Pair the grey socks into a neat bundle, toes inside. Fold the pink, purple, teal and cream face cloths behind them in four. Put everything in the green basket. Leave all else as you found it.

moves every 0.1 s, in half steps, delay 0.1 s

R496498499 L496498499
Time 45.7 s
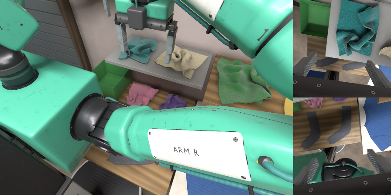C548 R498557336499600500591501458110e544525260 L472569425500600500591500459110e380527432

B496499500
B487495500
B474489500
L496494486 B463485501
B453481501
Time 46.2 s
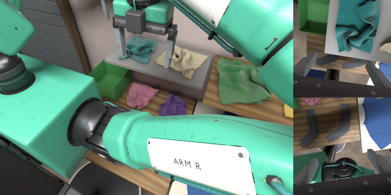C548 R497557330499600499591500458110e544525254 L471569418500600500591500459110e380526426

B447479500
B444478500
B444478501
B449480501
B455482500
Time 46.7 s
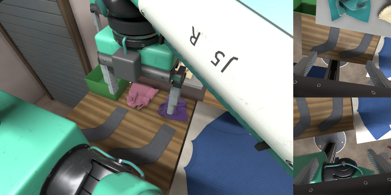C548 R495557296499600500591501458110e543525224 L470569384499600500591501459110e378526395

B464486500
B476491500
B489496500
hold
hold
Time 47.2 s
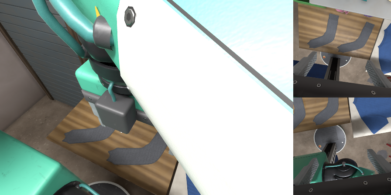C548 R494557281499600500591501458110e541524206 L469569369500600501591501459110e377527377

hold
hold
hold
hold
hold
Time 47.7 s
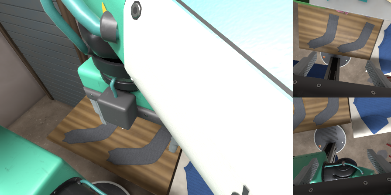C548 R495557281499600500591501458110e542525206 L469569370499600500591501459110e377526377

hold
E506498
E526490
L497496494 E555479
E578471
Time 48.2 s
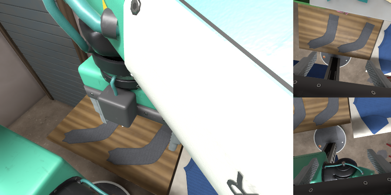C548 R495557282499600499591501458110e542525206 L469569370499600500591501459110e377527377

E582469
E563476
hold
R496498497
hold
